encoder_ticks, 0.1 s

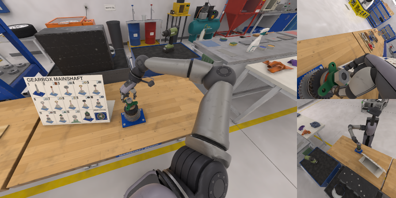R joints 134 59 47 99 -38 -63 -61, 463 -167 187, -1 -1 -100, 13 99 -1, 28, tips 13 12 105, 12 67 105, 5 37 62, -8 34 55. Torso joints 773. Base. Head -35 48. Camera 115 -48 584, 55 -38 -74, -58 -82 0
3574,2719,2587,3177,1615,1326,1356,28,13,12,105,12,67,105,5,37,62,-8,34,55,773,0,0,2048,1649,2594

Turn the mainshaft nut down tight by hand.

3446,2616,2685,3015,1686,1088,1006,28,13,12,105,12,67,105,5,37,62,-8,34,55,774,0,0,2048,1650,2593
